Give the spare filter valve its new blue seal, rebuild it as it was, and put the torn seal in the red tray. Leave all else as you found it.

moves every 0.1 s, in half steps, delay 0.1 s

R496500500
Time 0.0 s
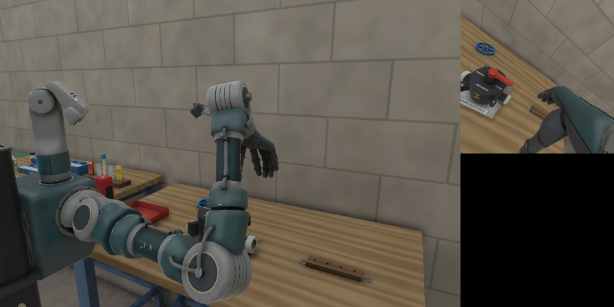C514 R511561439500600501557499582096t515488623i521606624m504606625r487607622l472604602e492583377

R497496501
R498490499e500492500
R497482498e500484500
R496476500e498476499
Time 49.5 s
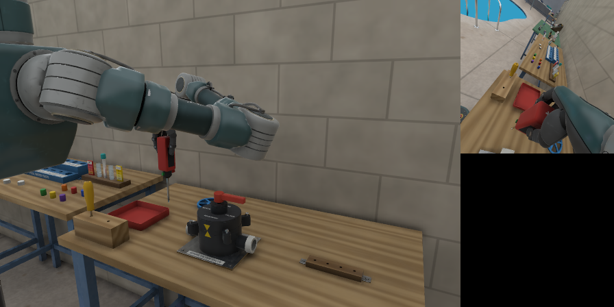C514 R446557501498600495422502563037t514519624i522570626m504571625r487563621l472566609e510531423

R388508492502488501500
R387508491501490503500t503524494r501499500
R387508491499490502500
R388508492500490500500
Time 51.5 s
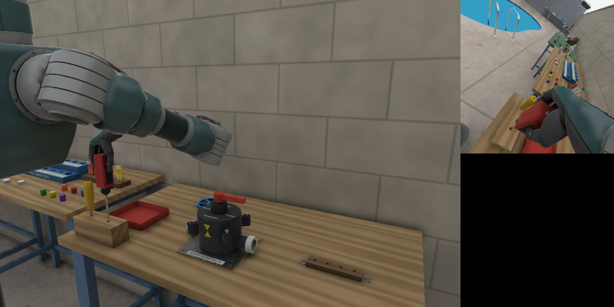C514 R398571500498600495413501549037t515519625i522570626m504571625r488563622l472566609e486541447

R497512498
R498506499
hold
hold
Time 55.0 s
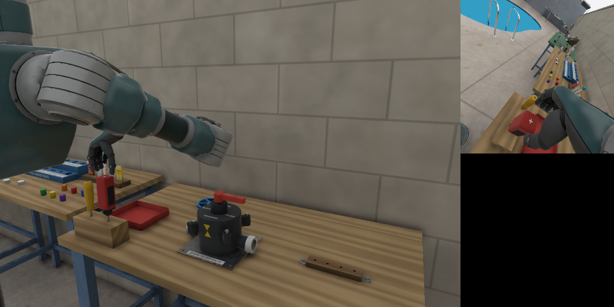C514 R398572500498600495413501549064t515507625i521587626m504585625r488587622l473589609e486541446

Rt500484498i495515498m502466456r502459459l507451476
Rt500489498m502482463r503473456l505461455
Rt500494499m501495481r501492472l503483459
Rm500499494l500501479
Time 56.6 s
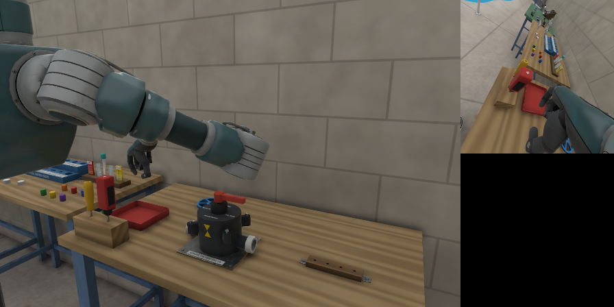C514 R433578492505600500437503578025t516519607i516574608m506544574r490540567l479539560e507542420

R599538474505532491500t500501499i500498499m500500499r500501499l500500499
R600536475507532492500t499495500i500498500m500500499
R598536476506530494500t500500499i501495500m500500501
R592540478504528493500t501503500m500500501l501500500
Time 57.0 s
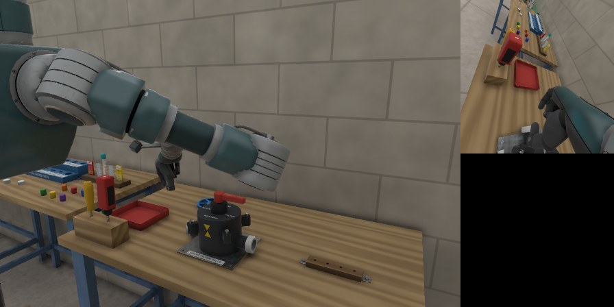C514 R455586486510599503457502590018t517524606i517569607m506544574r490540566l478539559e514541400

R565552485504524493500t501504500
R536562491503516495500t501504500i500498500
R511558497502508497500t500501500i500499500
R501546498501504498500t500503499i501495498m500500498r500500499l500500499
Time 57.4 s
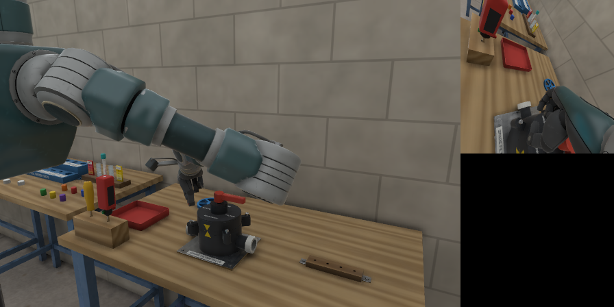C514 R470597483515599504473501596013t517527606i518565608m506543575r490541566l479539559e514543389

R496524500t500501500i500499500m500500499r500500501l500499500
R497508498t500502499i500498499r500499500
Rt500500501i499502501m500500501r500500501l500500501
hold
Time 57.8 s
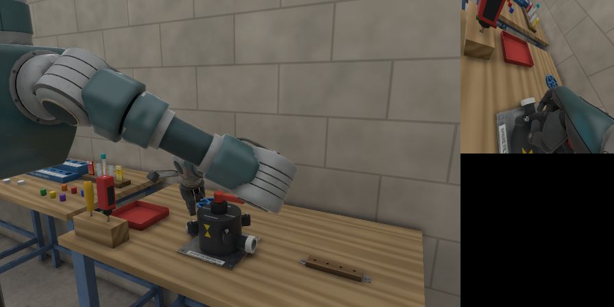C514 R471603482515599504474500597009t517530606i518563607m506543573r490540566l479539559e513545388

hold
R497510498e500498500
R495522497e498502499
R495526497
R495522497
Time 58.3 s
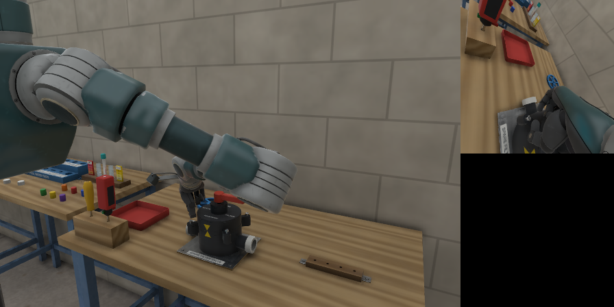C514 R471606482515599504474500597010t517529607i518564608m506543574r490540566l479539560e513545388

R497518498
R497516498
R498510499
hold
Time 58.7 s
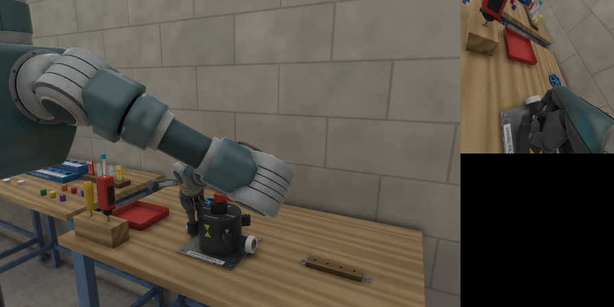C514 R470610482515599504474500597010t517529607i518564608m506543574r490540566l479539560e512547387

hold
Rt500503500i500497500
Rt500505500i501495500
Ri501495500
Rt500503500i501495500
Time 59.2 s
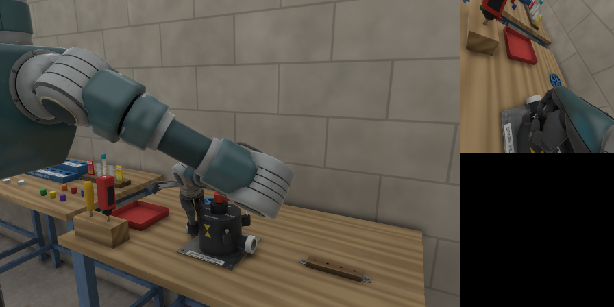C514 R470610482515599504474500597006t517532607i518562608m506543574r490540566l479539560e512547387

Ri500495500
Rt500502500i500495500
Rt500497500i500495500
Rt500500499i500499499r500500499
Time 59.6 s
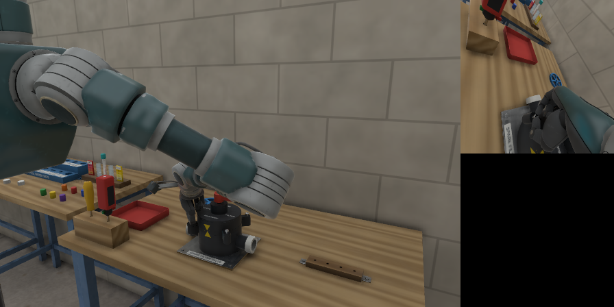C514 R470610482515599504474500597000t517535607i518556608m506543574r490540566l479539560e512547387

Rt501502498i501498498m500500497r500500497l500500498
Rl501500497
Rt500503499i500497499m500500497r500500497
R497496498m500500497r500500497l501501497
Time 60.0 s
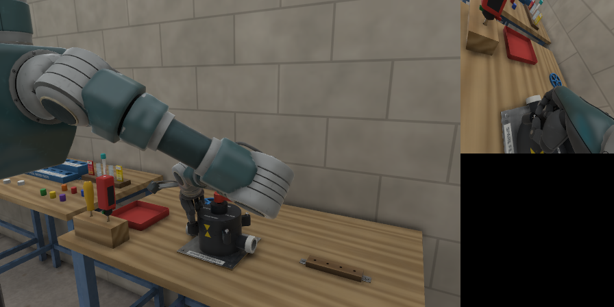C514 R471610482515599504474500597000t518534606i519555608m506544572r490540564l479539558e512547387

R497490498m500500497r500500497
R498486499m500500497l500500498
R498482499m500500497r500501498l500501498
R497476501
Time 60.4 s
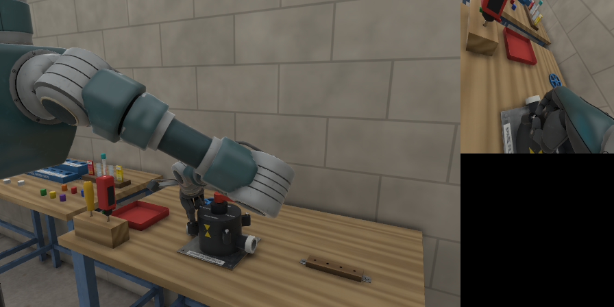C514 R471609482515599504474500597000t517534606i519555608m506544568r490540561l479540555e512547387

R496470500t500502499
R497458501m500500501l500500501
R500446496500502500500l500499501
R519450476500504500500r500500501
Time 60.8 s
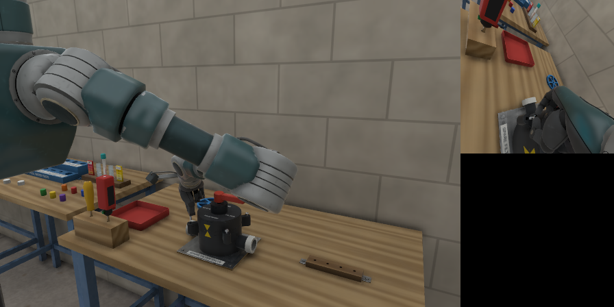C514 R470602482515599504474500597000t517534606i519555608m507544566r490541560l479541554e513544387

R541464454500506500500
R559488439500506500500
R566512427500506500500
R570524425500506500500
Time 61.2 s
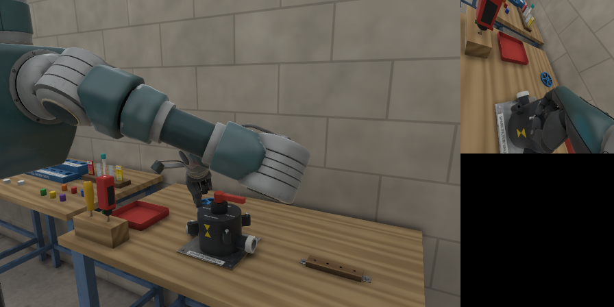C514 R479595474515599503478500598000t517534606i519555608m507544567r490541560l478540555e517536377

R571524426500508500500
R574524430498508499500
R576524433498508499500
R584526445500508500500
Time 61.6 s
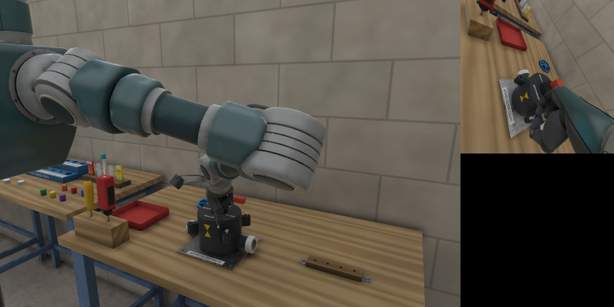C514 R495600457516599502483500599000t517534606i519555608m507544567r490541560l478540555e517524359

R591526456500508500500
R597526473500508500500
R599526489500508500500
R601526506500508500500
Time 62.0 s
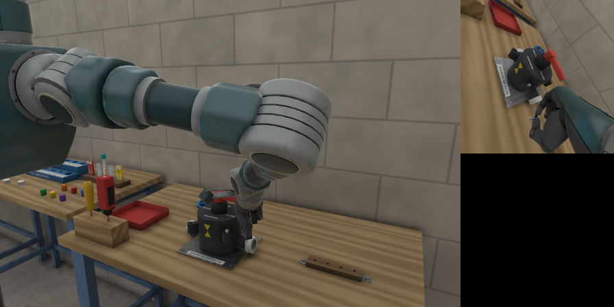C514 R514606448515599501489500599000t517534606i519555608m507544567r490541560l478540555e515516353

R600524519501508498500
R598524527501508498500e511526541
R596522531498506499500
R595520532499506497500
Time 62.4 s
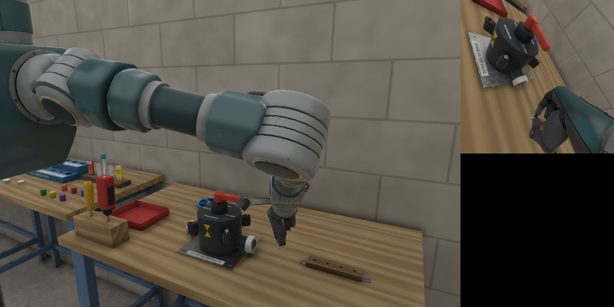C514 R537612450515599501495500600000t517534606i519555608m507544567r490541560l478540555e517520358

R590520532501506498500t501503498
R581520529501506498500t501504498i501496498r500501499
R566520522501506498500m500501499l501500499
R537526512
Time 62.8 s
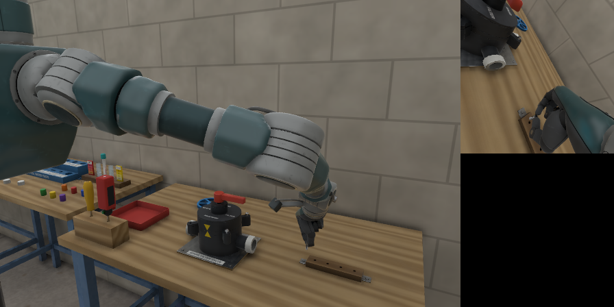C514 R557616457515599500499500600000t518534606i519555608m507544567r490541560l478540555e518529369

R511530504
R500520500
hold
hold
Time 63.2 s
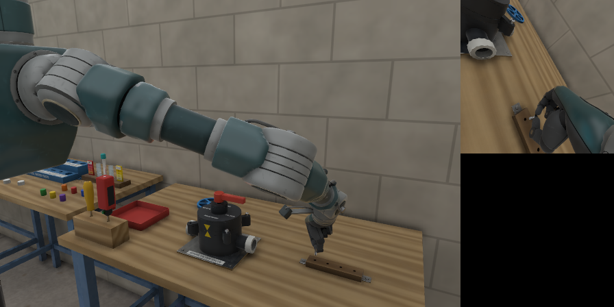C514 R562622459516599500501500600000t518534606i519555608m507544566r490542559l479540554e517534375

hold
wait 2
R496494500
hold
R496496500
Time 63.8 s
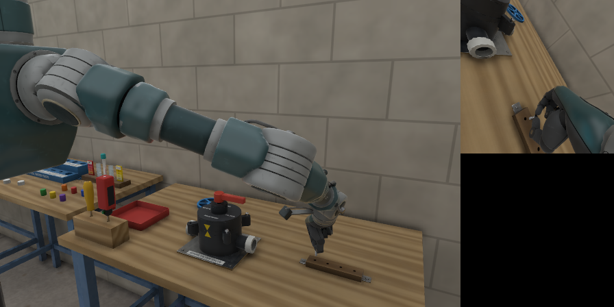C514 R562622459516599500501500600000t518534606i519555608m507545566r490542559l479540554e517534375

hold
hold
R496506500498500503500
R494514499496500507500
R494516499496500507500
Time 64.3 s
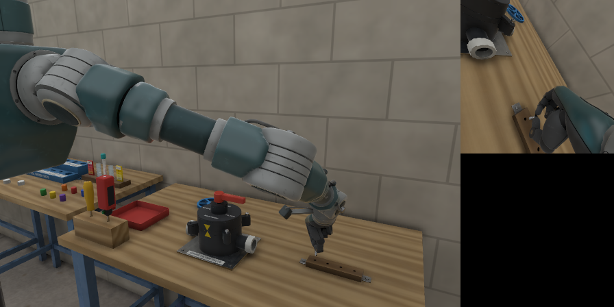C514 R562622459515599499501501600000t518534606i519555608m507545566r490542559l479540554e517535375

R496512500500500504500
R498508499
R499506502500500500500
R499506502
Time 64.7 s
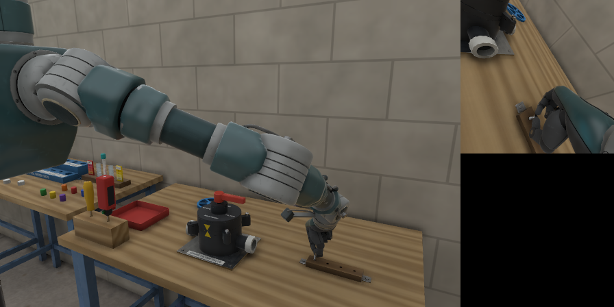C514 R562626459511599498501502600000t518534606i519555608m507545566r490542559l479540554e516537377

R497506501
hold
hold
hold
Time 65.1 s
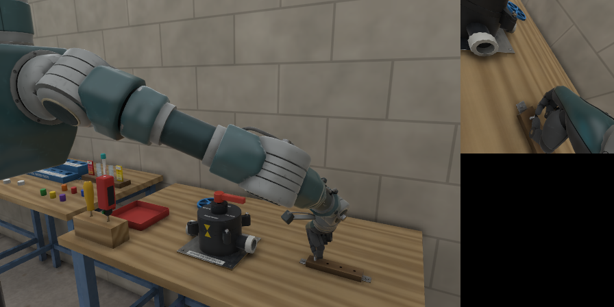C514 R562627459511599498501502600000t518534606i519555608m507545566r490542559l479540554e516538378

R497502498
R496508500t500503499i500497499
R496506500t500501500i500499500
Rt500499500i500501500
Rt500498500i500502500
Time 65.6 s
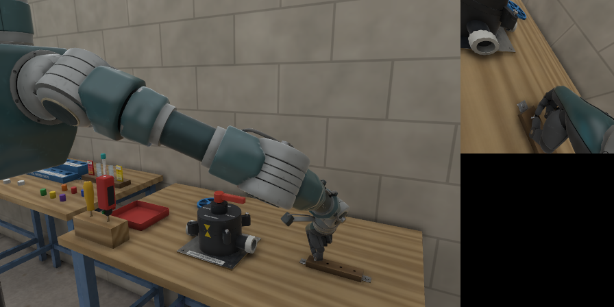C514 R562628459511599498501502600000t518534607i519555609m507544566r490542559l479540554e516539379

Rt500497500i500503500
Rt500493501i499509499m500499504r500500502l500500502
Rt500496500m500499505r500500503l500500503
Rt500499500m500500505r499500503l500500503
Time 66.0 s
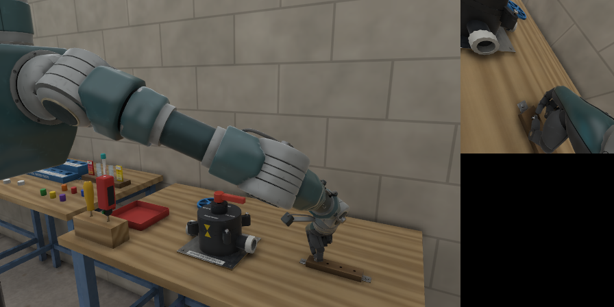C514 R562628459511599498501502600006t518530607i519559608m507544567r490542560l479540554e516539379

R496496500m500500504
R496486500r500500502l500500502
R495476501
R482472510499498502500
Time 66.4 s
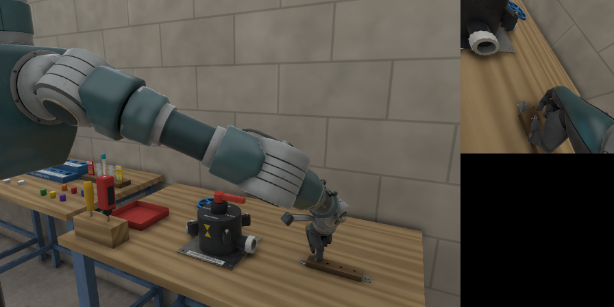C514 R562628459511599498501502600010t518529607i518565608m507543573r490542563l479540557e516539378

R466474522500496504500m500500501r500499501l500499501
R449468535500492507500
R434464545499490509500r500499501e506482513
R428458551499490509500r500499501
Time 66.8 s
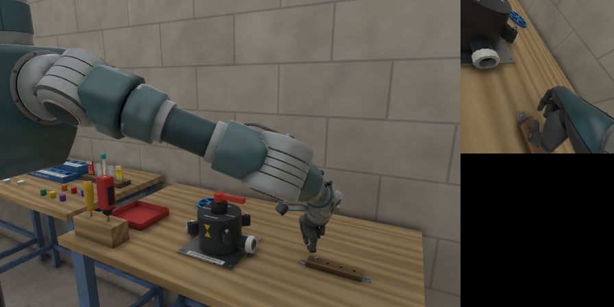C514 R556622463508600498498502600010t518529607i518565608m507543574r490541565l478539559e517536378

R425456553499488509500
R423458552499488509500
R425458553499488509500
R426458551499490509500
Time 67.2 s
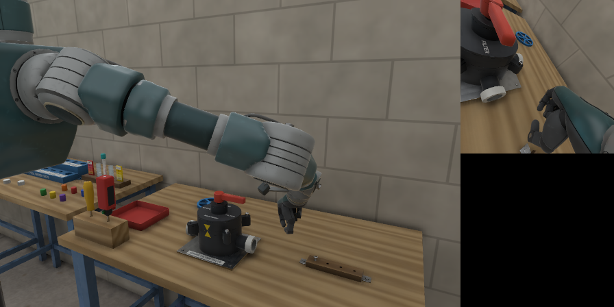C514 R540613475502600498489502599010t518529607i518565608m507543574r490540566l478539559e518532381

R426456551499490509500
R426458551499488509500e502496536
R429460549499488509500e501496538
R438468542499490509500e498500536
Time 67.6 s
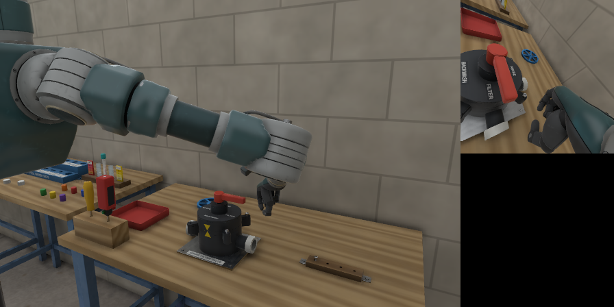C514 R525605486496600498481501598010t518529607i518565608m507543574r490540566l478539559e519532388

R450478533500494507500
R470502519501496505500
R487520506
R496518500
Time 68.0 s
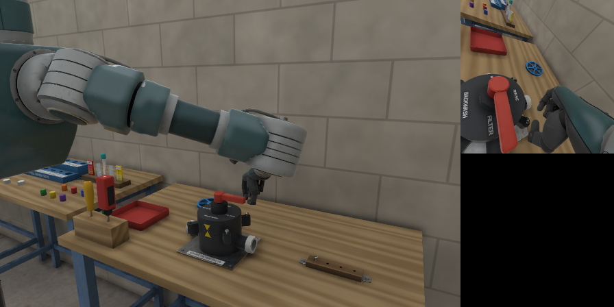C514 R515601494491600497476500597010t518529607i518565608m507543574r490540566l478539559e518532394

hold
hold
R497510498
R497522494
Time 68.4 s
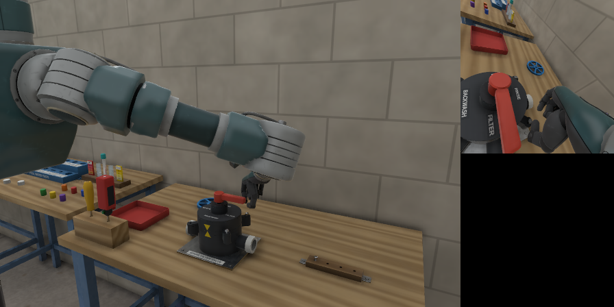C514 R515603494490599497475500597010t518529607i518565608m507543574r490540566l478539559e518533394

R497526494
R498522496
R497518498
R496514500
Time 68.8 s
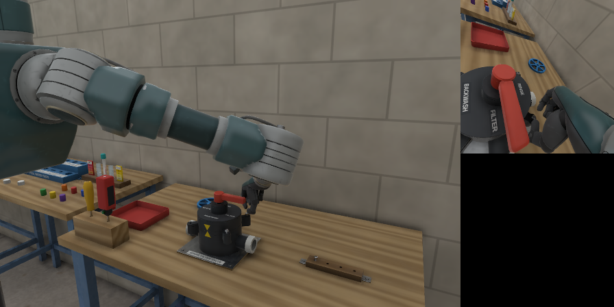C514 R515608493490599497475500597010t518529607i518565608m507543574r490540566l478539559e517536395

hold
R498502499
Rt500503499i500497500
Rt500505499i500495500
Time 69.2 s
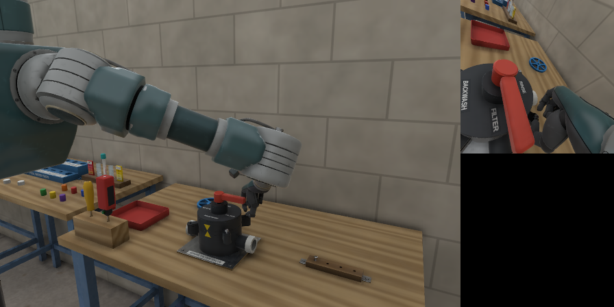C514 R515610493490599497475500597010t518529607i518565608m507543574r490540566l478539559e516537395

Rt500504500
Rt500503500i501495500
Ri501495500
Rt500502500i501495500
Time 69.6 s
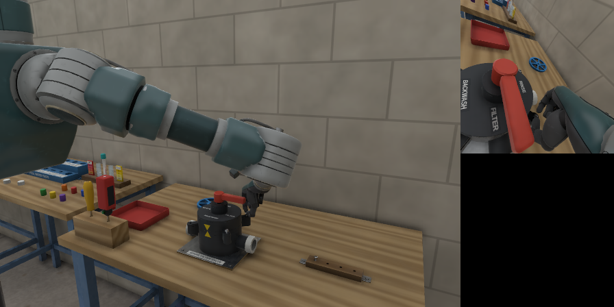C514 R515611493490599497475500597003t518534606i518560608m507543574r490540566l478539559e516537395

Rt500497500i500495500
Rt500499499i500499499
Rt500502498i500498498m500500497r500500498l501500498
Rt500503499r500500497
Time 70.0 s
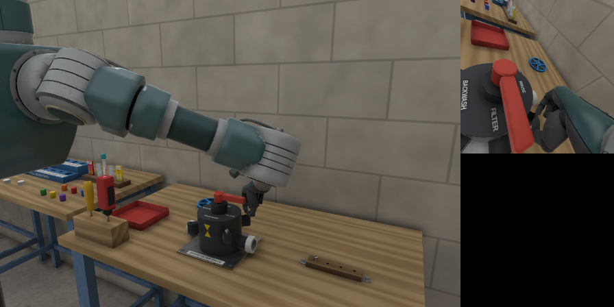C514 R515610493490599497475500597001t518533606i519555608m507543574r490540566l478539559e516537395

R497498498m500500497r500500497l501500497
Ri500497499m500500497r500500497
Rm500500497r500500497l500501498
R497496498t500502499m500500497r500501498l500501498
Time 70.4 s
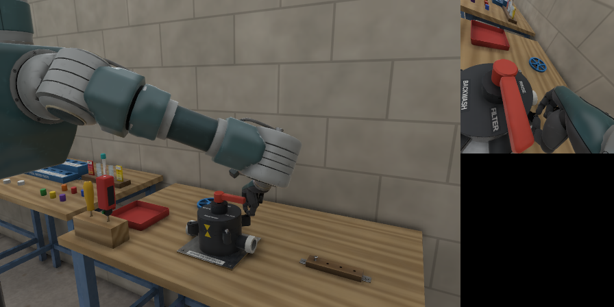C514 R515610493490599497475500597000t518535606i519556607m507544570r490540562l479539556e516537395

R497492498
R498486499m500501498r500501499l500501499
R498480499
R496474500
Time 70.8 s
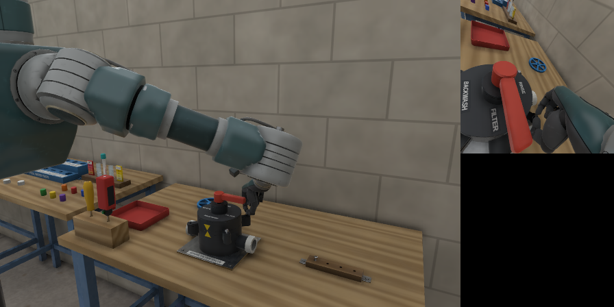C514 R515609493490599497475500597000t517535606i519555608m507544567r490541560l479540554e517536395

R496468500t500501500i500498499
R497458501m500499501
R502452497500506500500t500502500i500497499l500500501e511474490
R527468478500518500500t500503499
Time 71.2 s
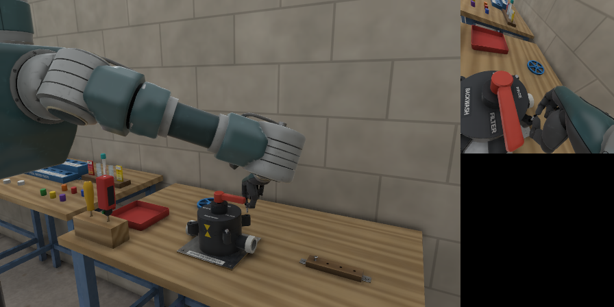C514 R515603493490599498475500597000t517534606i519555608m507544567r490541560l479541554e518533393

R553494457500528500500
R570516444500534500500
R575526444500536500500
R576530445498536499500
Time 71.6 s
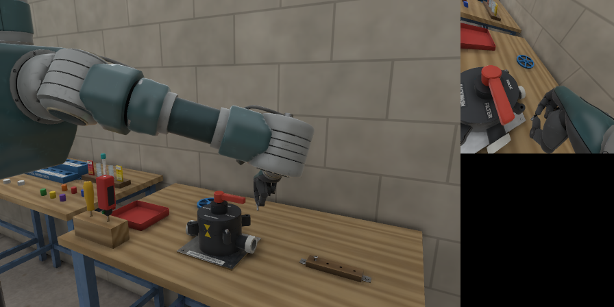C514 R525600486490599499494500600000t517535607i519555608m507544567r490541560l478541555e520529385

R574530446498536499500
R575528444500536500500e499492469
R576528442501536498500e501490475
R577528443501536498500
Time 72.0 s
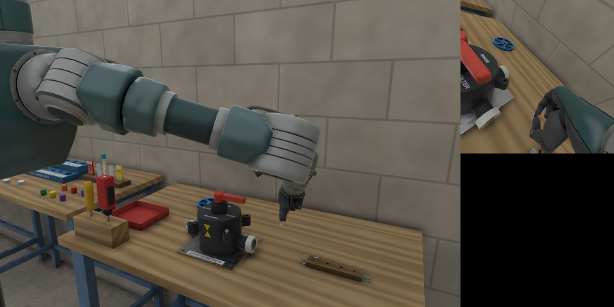C514 R542607474489599502520500598000t517535607i519555608m507544568r490541560l478541555e519528377

R575530444500536500500
R572530445498534499500
R570526448499534497500
R562524453501530498500
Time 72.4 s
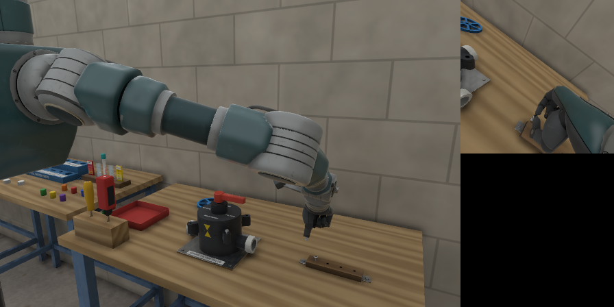C514 R559613462490599505545500589000t517535607i519555608m507544568r490541560l478541555e519528373

R548524461500524500500
R528528477498516499500
R507530492
R497522498501502498500
